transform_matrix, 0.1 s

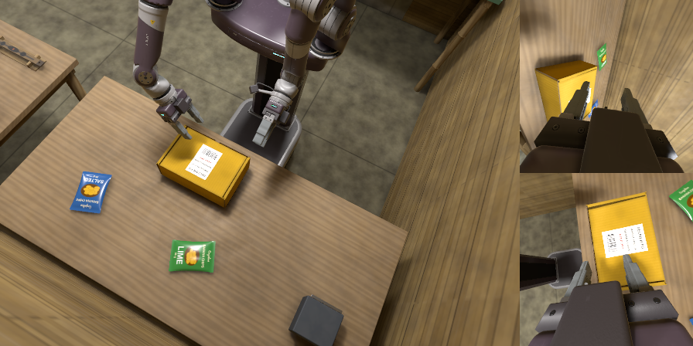R 487 -56 180, 0 58 -82, 100 1 0, 60. L 440 159 217, 90 1 -44, 44 0 90, 60. Base. Camera 912 326 1114, -39 -12 -91, -47 88 8
right matrix: -0.010 1.000 -0.002 0.487 0.818 0.009 0.575 -0.056 0.575 0.004 -0.818 0.180; gripper: 0.060
left matrix: -0.008 0.444 0.896 0.440 1.000 0.003 0.008 0.159 0.001 0.896 -0.444 0.217; gripper: 0.060
base: 0.000 0.000 0.000

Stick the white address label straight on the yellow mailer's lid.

right matrix: -0.009 1.000 -0.009 0.482 0.819 0.013 0.573 -0.086 0.573 -0.002 -0.819 0.201
left matrix: -0.011 0.443 0.897 0.441 1.000 0.004 0.010 0.158 0.001 0.897 -0.443 0.217
